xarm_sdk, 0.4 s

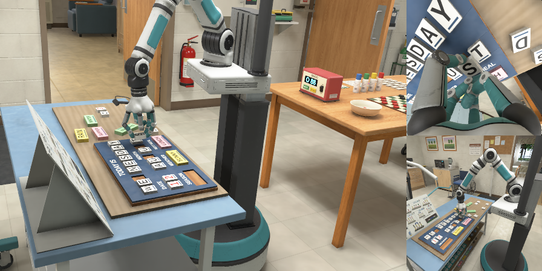R 451 284 77, -8 7 -99, -100 -5 8, 35, tips 0 -37 147, -20 7 93, 11 16 148, -12 16 148, 13 4 122. Base. Camera 769 1767 684, -33 -87 -37, -94 33 7
arm.set_servo_cartesian([450.9, 284.1, 77.2, 175.5, 4.0, -87.4])
arm.set_gripper_position(189)
arm.move_thumb(0.0, -37.1, 146.7)
arm.move_index(-19.6, 6.9, 93.0)
arm.move_middle(11.2, 16.2, 147.8)
arm.move_ring(-11.8, 16.0, 147.7)
arm.move_little(13.1, 4.3, 122.2)
base.move(0.0, 0.0, 0.0)

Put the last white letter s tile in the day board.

arm.set_servo_cartesian([451.5, 303.0, 66.8, 175.9, 5.0, -82.4])
arm.set_gripper_position(111)
arm.move_thumb(0.0, -26.7, 143.4)
arm.move_index(-19.5, 6.7, 93.4)
arm.move_middle(8.8, 9.6, 144.8)
arm.move_ring(-9.7, 8.1, 144.1)
arm.move_little(13.8, 5.0, 120.8)
base.move(0.0, 0.1, 0.0)
